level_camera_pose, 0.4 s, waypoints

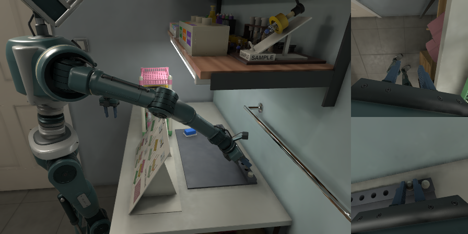R 317 604 788, 71 70 7, 10 -1 -99, 20. L -402 608 1266, 0 100 0, 99 0 -16, 46. Base. Camera 670, 0 44 90, 100 0 0
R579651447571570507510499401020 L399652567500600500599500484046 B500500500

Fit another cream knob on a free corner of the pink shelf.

R546628451558581491490496401000
